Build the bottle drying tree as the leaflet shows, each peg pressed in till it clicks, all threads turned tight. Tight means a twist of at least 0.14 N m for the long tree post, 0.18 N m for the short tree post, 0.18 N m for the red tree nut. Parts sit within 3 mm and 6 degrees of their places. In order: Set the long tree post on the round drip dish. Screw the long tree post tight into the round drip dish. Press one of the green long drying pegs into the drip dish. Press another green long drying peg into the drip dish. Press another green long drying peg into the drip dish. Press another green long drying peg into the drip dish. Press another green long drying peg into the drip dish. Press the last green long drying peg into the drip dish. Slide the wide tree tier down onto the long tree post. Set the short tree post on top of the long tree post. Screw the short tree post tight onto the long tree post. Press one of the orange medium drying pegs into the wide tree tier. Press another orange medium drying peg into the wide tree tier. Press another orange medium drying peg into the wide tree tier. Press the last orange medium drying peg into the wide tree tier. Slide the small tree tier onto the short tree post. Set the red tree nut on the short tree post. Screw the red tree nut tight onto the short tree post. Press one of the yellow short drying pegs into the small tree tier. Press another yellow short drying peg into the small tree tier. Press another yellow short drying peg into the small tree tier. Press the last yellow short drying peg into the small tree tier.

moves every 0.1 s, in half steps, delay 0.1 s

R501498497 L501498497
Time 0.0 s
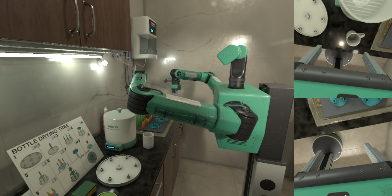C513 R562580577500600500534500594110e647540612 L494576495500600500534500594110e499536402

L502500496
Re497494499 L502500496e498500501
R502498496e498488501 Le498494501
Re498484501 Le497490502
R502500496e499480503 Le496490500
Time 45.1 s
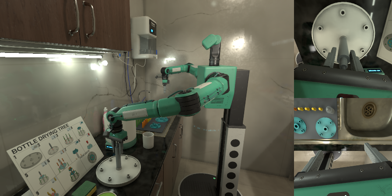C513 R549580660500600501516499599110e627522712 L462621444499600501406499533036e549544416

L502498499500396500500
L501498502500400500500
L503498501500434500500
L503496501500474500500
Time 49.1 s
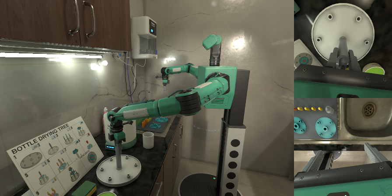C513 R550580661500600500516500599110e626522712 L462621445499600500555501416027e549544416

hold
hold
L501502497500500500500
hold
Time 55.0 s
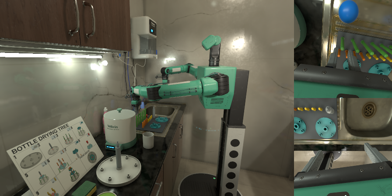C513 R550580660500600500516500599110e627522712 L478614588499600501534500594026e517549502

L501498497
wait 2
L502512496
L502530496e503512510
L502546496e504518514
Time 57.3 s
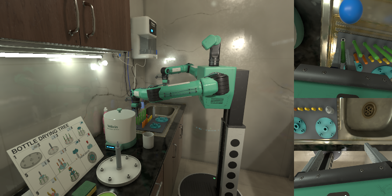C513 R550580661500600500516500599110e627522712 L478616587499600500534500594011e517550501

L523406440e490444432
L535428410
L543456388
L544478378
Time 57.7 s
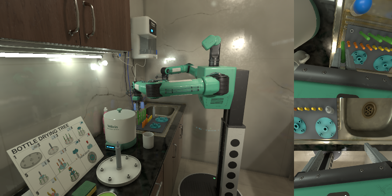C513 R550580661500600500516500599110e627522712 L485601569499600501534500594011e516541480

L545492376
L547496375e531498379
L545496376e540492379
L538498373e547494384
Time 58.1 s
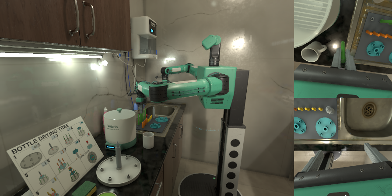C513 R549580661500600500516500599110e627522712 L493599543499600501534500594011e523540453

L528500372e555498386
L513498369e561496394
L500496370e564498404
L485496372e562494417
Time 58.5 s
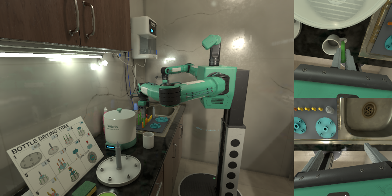C513 R550580660500600500516500599110e627522712 L496599516499600501534499594011e536539430

L469496374
L453496381
L441494389500498500500
L431498395
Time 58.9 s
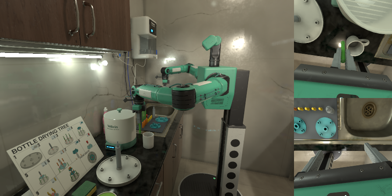C513 R550580660500600500516499599110e627523712 L486598490500600501533499594011e547538417

L420496401e508496493
L412496406e494492506
L409496410e479498519
L409496412e473498525
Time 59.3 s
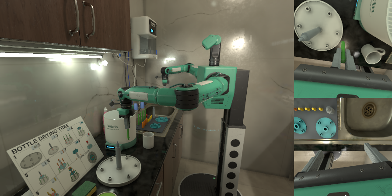C513 R550580660500600501516499599110e627522712 L467597469500600501533499594011e547538418

L409494412
L407494413
L408500415
L416528422
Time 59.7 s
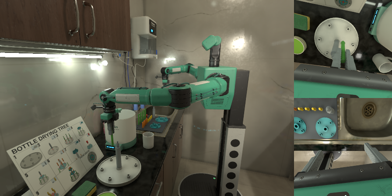C513 R550580660500600501516499599110e627523712 L447597450500600501533499594011e538538426

L431554434
L458570460
L481572483
L498566497e482528532
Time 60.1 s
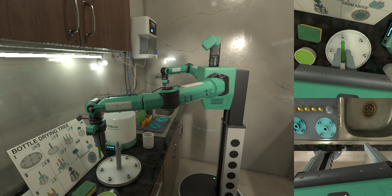C513 R549580660501600501516499599110e627523712 L437611440500600501533499594011e531545438

L503552501
L503530501
hold
L502498503
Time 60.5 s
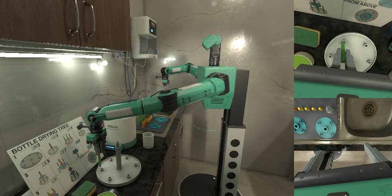C513 R550580660500600501516499599110e627522712 L437619440499600500533500594011e530548440

hold
hold
hold
L504496502
L505496504
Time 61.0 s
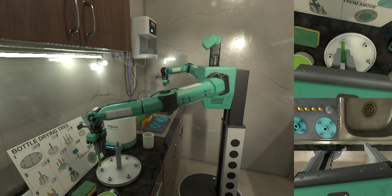C513 R550580660500600501516499599110e627522712 L437619440499600500533500594011e530548440

hold
hold
hold
L509510499
L516520500
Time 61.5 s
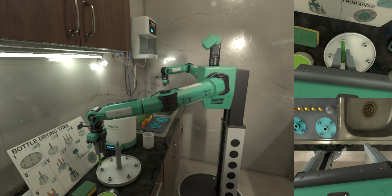C513 R550580660500600501516499599110e627522712 L437619440499600501533500594011e530548440

L513522499
L506518499
L504516500
L504514500
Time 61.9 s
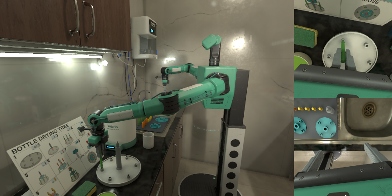C513 R550580660500600501516499599110e627522712 L438623440499600501533500594011e531550439

L504512500
hold
hold
L504516500
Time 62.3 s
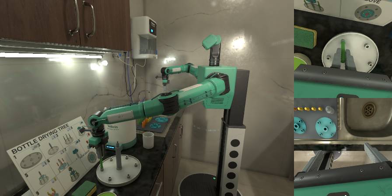C513 R550580660500600500516499599110e627522712 L438624440499600500533500594011e531551439

L504524500
L504530500
L504536500
L503532498
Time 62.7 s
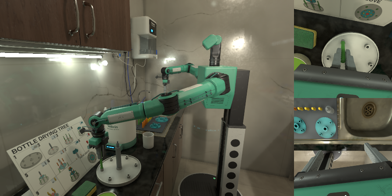C513 R550580661500600500516500599110e627522712 L438626440498600500533500594011e530552440

hold
L504522500
L504514500
L504504500
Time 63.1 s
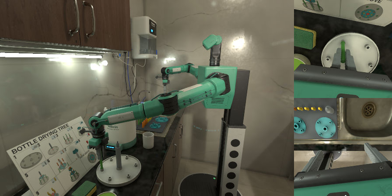C513 R550580661500600500516500599110e626522712 L438626440499600500533500594011e530552440

L504498500
L504496500
hold
hold
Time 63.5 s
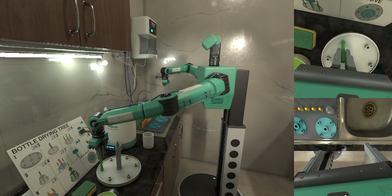C513 R549580660501600501516499599110e627522712 L438626440499600500533500594011e531552439

L504496500
L504496500500500500513
hold
hold
hold
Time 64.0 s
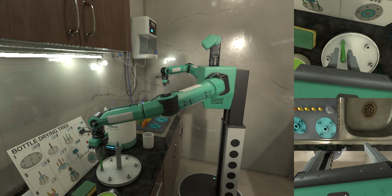C513 R550580660500600501516499599110e627522712 L438626440499600500533500594024e531552439

L503496501
L503482501
L504466500
L504452500
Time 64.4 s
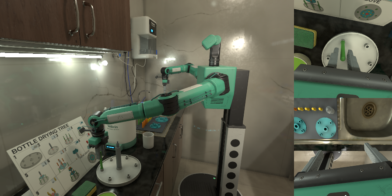C513 R549580660500600501516499599110e627522712 L439622440499600500533500594024e532550438

L505440501
L519428517e511462475
L537422534500500500503e524458458
L563446560e536472446
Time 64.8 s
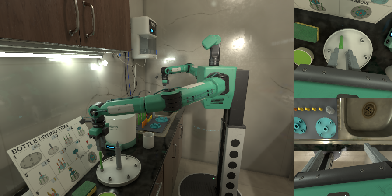C513 R549580660501600501516499599110e627522712 L442608444499600500533500594027e535543431

L585476580e546490445
L595494590e542498454
Re495498499 L595498593e533494469
L595504593e523502477
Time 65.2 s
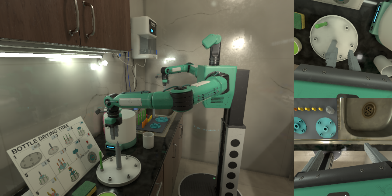C513 R550580660500600501516499599110e627521712 L461605462499600500533501594027e545540419

Re495504499 L593500594e516502484
L593498594e510496489
L594500596
L587496600
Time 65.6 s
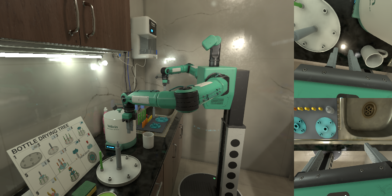C513 R550580660501600501516499599110e627523712 L480605482498600500533500594027e548540416

L581498605
L568500611
L558500617
L545498622e441504570
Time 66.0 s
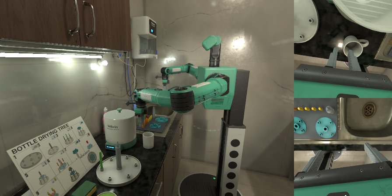C513 R550580660500600501516499599110e627523712 L495605506499600500533500594027e541542424

L532498625e437504582
L519500626e435504594
L507500626e437506605
L492496628
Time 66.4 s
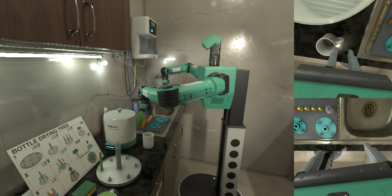C513 R550580660500600501516499599110e627522712 L500605533499600500533500594027e527542444

L481498625
L473498623
L467498622501502502500e467500624
L462498620
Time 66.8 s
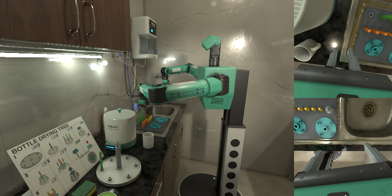C513 R549580661500600501516499599110e627522712 L494605561500600500533500594027e518543470

L461496618
L462498620
L462502616
L468520598e512512618
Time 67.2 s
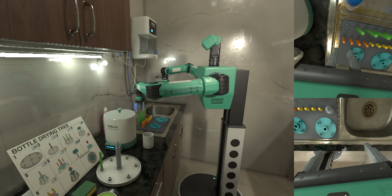C513 R550580661500600500516499599110e627522712 L486605588500600500534500594027e516545499

L475538575e517514595
L484544540e514524559
L493538511e510528524
L496522498e505516509
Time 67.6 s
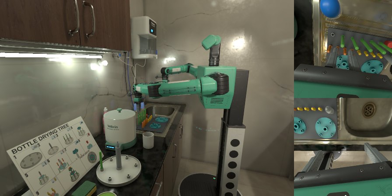C513 R550580661500600500516500599110e627522712 L483613599500600500534500594027e519549512

Le503504505
hold
hold
hold
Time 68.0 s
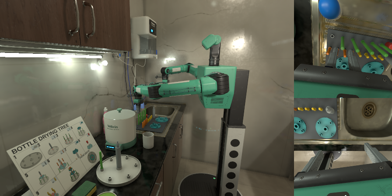C513 R550580661500600500516499599110e627522712 L482614599499600501534500594027e519549512

hold
L500498493
L500498493
hold
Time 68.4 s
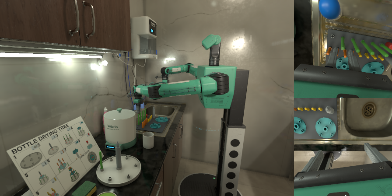C513 R550580661500600500516499599110e627522712 L482614598499600501534500594027e519549512

hold
L501514497
L501532497
L501548497
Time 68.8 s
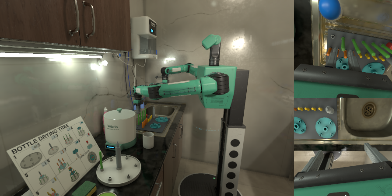C513 R550580661500600500516500599110e627522712 L482618598499600500534500594027e519551512

L502552499
L503544498
L503532498
L501516497
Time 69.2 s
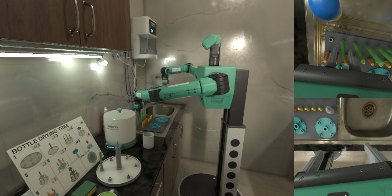C513 R550580661500600500516499599110e627522712 L482628598499600500534500594027e521557514

hold
hold
L503498498500500500473
hold
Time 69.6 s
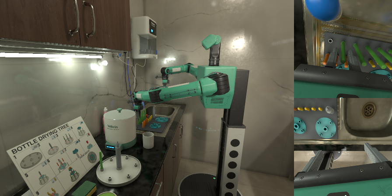C513 R550580661500600500516499599110e627522712 L482629598499600500534500594023e521557514

hold
hold
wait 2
L502478496
L502454496e493474497
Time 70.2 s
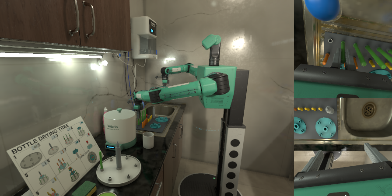C513 R550580661500600500516500599110e627522712 L482628598499600500534500594011e521556514

L503432493e490462492
L505420488e492460482
L514408464e486456457
L523406437e484454426
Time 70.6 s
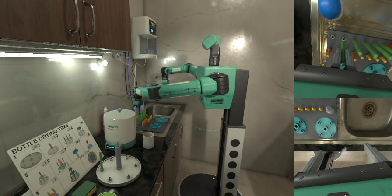C513 R550580661500600500516500599110e627522712 L483613597499600501534500594011e518547507

L534428408e485464400
L545456387e492478381
L548480376e503494375
L549490375e512496375
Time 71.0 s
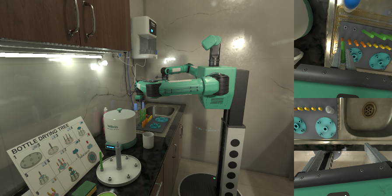C513 R550580660501600500516500599110e627522712 L490600576498600501534500594011e516541482

L549498375e520496377
L546498373
L536494372
L526498368
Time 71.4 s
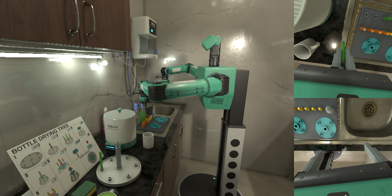C513 R550580661500600500516500599110e627523712 L499599550498600501534500594011e522541455

L510498368e554496384
L496498368e560492393
L476496370e558496410
L459496376e555494423
